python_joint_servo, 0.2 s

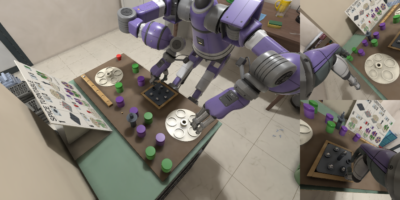R joints 124 13 -101 124 55 -104 127, 424 26 56, 0 0 -100, 96 -29 0, 9, tips 18 30 106, 18 64 108, 7 43 73, -10 41 65. L joints 88 73 -28 102 85 -81 0, 525 363 202, 0 0 -100, -93 38 -1, 96, tips 15 12 123, 21 -106 124, 4 -106 125, -13 -107 122. Torso joints 309. Base. Camera 845 431 652, -41 -47 -79, -73 68 -3
right.servo_j([2.163, 0.223, -1.757, 2.159, 0.957, -1.815, 2.208])
right.gripper.move(0.009)
right.move_thumb(0.018, 0.030, 0.106)
right.move_index(0.018, 0.064, 0.108)
right.move_middle(0.007, 0.043, 0.073)
right.move_ring(-0.010, 0.041, 0.065)
left.servo_j([1.537, 1.273, -0.497, 1.781, 1.483, -1.408, 0.005])
left.gripper.move(0.096)
left.move_thumb(0.015, 0.012, 0.123)
left.move_index(0.021, -0.106, 0.124)
left.move_middle(0.004, -0.106, 0.125)
left.move_ring(-0.013, -0.107, 0.122)
torso.move(0.309)
base.move(0.000, 0.000, 0.000)

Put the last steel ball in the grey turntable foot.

right.servo_j([2.297, 0.326, -1.809, 2.166, 1.047, -1.719, 2.197])
right.move_index(0.018, 0.064, 0.107)
right.move_middle(0.007, 0.043, 0.074)
left.servo_j([1.532, 1.273, -0.498, 1.781, 1.481, -1.404, 0.005])
torso.move(0.310)
